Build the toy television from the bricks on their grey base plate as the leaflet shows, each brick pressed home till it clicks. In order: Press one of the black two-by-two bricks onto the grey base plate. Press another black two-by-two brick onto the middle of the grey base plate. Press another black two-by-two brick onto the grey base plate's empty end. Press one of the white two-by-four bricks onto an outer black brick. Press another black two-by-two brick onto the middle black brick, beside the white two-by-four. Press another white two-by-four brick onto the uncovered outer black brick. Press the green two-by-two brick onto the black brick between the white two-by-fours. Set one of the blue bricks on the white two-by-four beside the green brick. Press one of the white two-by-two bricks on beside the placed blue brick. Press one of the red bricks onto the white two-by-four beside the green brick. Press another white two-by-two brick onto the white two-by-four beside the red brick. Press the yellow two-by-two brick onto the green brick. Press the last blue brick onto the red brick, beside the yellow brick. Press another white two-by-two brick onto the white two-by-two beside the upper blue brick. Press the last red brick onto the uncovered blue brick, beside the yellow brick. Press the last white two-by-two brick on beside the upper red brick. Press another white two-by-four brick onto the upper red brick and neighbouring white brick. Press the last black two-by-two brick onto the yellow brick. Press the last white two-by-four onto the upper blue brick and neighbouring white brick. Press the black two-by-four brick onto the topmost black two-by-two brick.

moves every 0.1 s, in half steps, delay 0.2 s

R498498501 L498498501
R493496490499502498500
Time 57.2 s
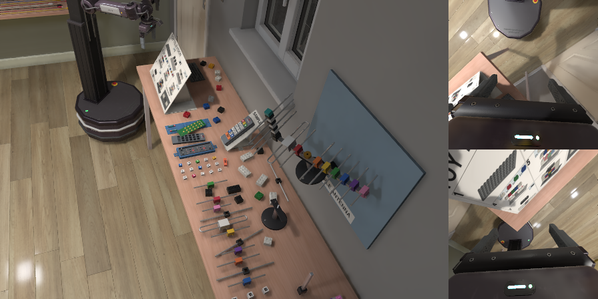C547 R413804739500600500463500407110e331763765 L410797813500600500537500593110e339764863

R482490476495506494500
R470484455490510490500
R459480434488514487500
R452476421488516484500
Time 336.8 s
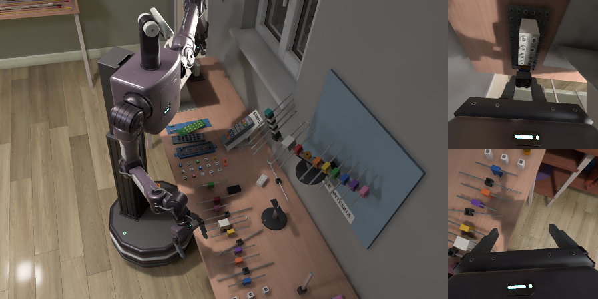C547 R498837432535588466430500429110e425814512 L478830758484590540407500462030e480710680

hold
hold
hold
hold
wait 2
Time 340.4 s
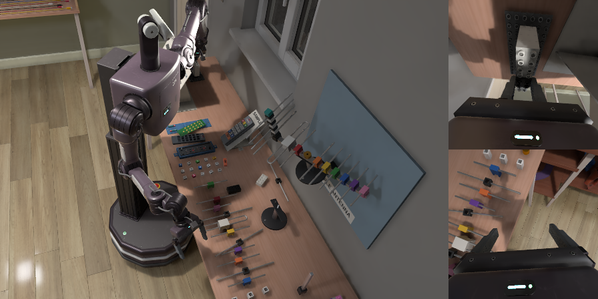C547 R498837431535588467430501429110e425814513 L479837756483589542407500463030e483716682

L496502498
hold
hold
L496500498
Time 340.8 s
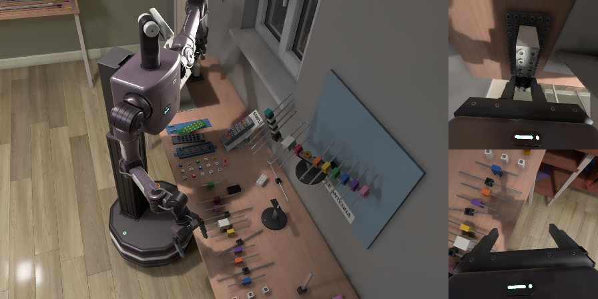C547 R499837432535588466430500429110e425815513 L479837756483590541407500463030e482715681

L496498498
hold
L496500498
L496500500
hold
L497500501
L497502501
hold
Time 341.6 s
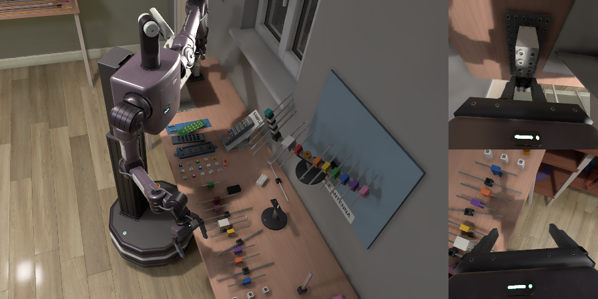C547 R498837432535588466430500429110e425814512 L478837756483590541407500463030e483715681

L498502499
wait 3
L498510499
L498518499
L499524497
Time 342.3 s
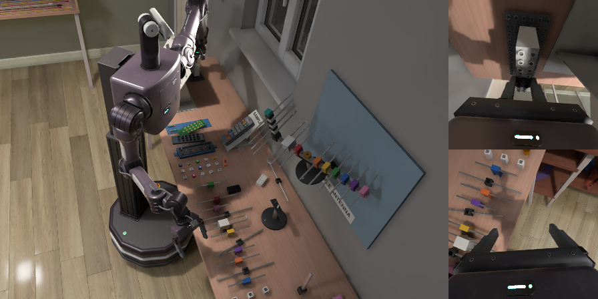C547 R498837432535588466430500429110e425814512 L478837757483590541407500463030e483715681

L500526496
L500528496
L500526496
L500516496e495504502
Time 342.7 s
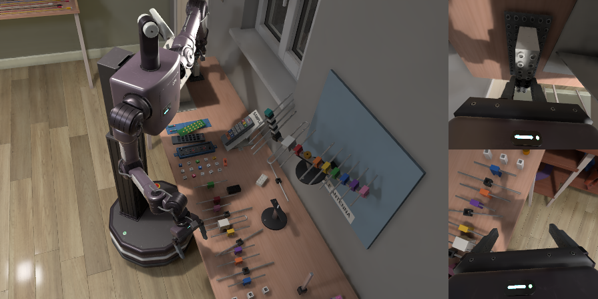C547 R498837431535588467430501429110e425814512 L478838756483589542407500463030e484716682

L500504496e491496500
L499502497
hold
L498502495
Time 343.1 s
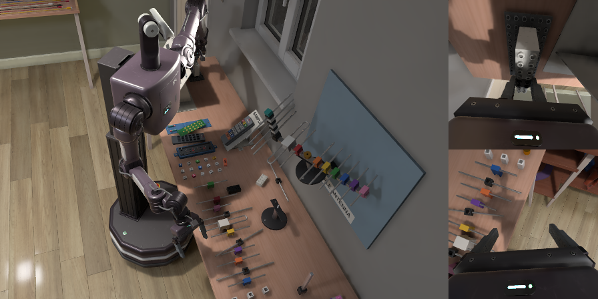C547 R498837432535587466430500429110e425815513 L478838757483589542407500463030e482715682

hold
hold
hold
L499508497
L498512495
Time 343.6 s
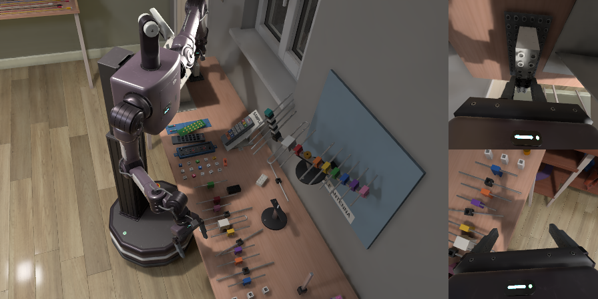C547 R498837432535588466430500429110e425815513 L478838756483590541407500463030e482715681

L498520495
L501526494
L501526494
L501524494
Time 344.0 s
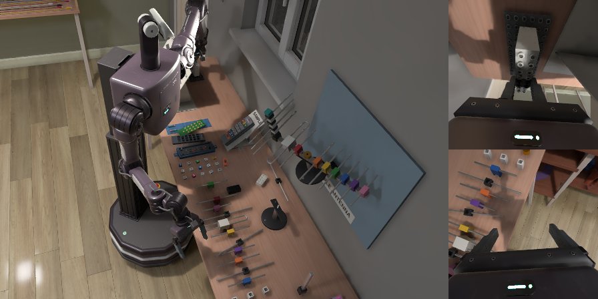C547 R498837431535588466430500429110e425814512 L478838756483589542407500463030e483716682

L501514494
L500504496
L500502496
hold
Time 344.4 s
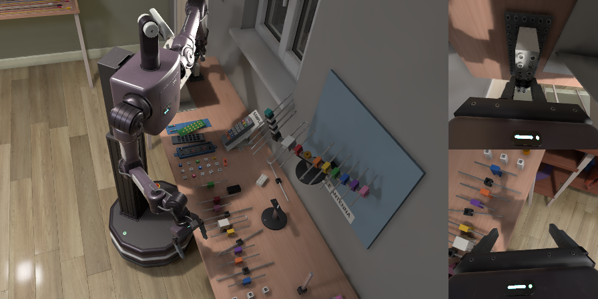C547 R498837432535588466430500429110e425815513 L478838756483589542407500463030e483716682

hold
L498502495
hold
hold
L499502497497500501520
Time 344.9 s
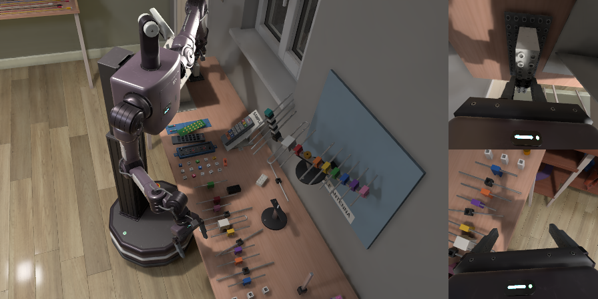C547 R498837432535588466430500429110e425815513 L478838756483589541407500463030e482715681

hold
hold
hold
hold
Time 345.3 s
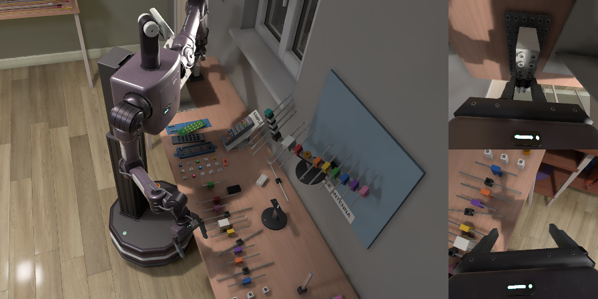C547 R498837432535588466430500429110e425815513 L478838756483590541407499463034e483715681

hold
hold
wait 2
L498478499
L498456495501500498500
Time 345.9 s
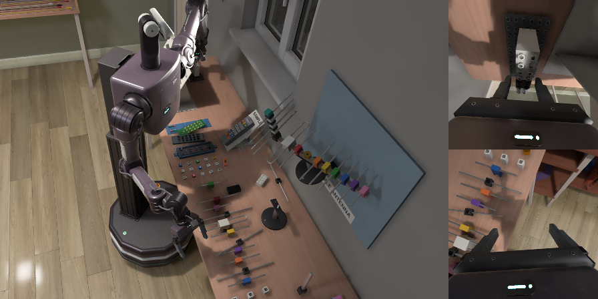C547 R498837432535588466430500429110e425815513 L479838756483590540407499463050e483715681

L505446478500494496500
L511448456500486496500e474448480
L522468430500476491500
L531492410499470488500
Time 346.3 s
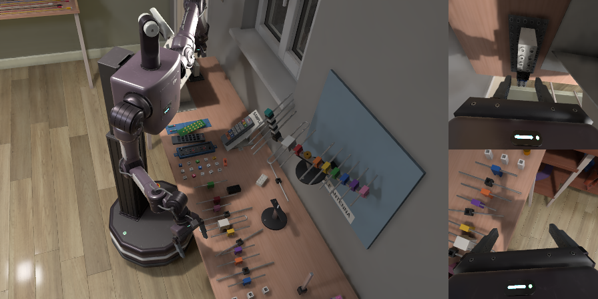C547 R498837432535588466430500429110e425815513 L480829753483590540408501460050e480708679

L533502400497468487500
L535504397497466487500
L533504396496466487500
L533504396496466487500e477494497
